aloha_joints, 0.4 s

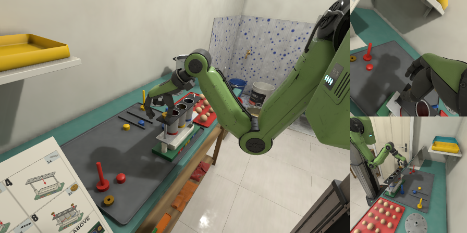R joints 13 -1 126 -102 -1, 485 -148 199, 0 0 -100, 100 2 0, 38, tips 14 19 124, 23 72 125, 6 72 125, -10 40 66. Torso joints 800. Base. Camera 296 344 545, 22 -81 -55, -95 -31 7
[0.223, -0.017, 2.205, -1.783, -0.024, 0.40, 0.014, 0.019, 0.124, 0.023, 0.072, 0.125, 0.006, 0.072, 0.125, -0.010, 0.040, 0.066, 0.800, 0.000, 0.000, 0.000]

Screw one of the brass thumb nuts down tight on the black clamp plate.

[0.142, 0.052, 2.320, -1.821, 0.085, 0.37, 0.015, 0.022, 0.124, 0.023, 0.072, 0.125, 0.006, 0.071, 0.125, -0.010, 0.040, 0.066, 0.800, 0.000, 0.000, 0.000]
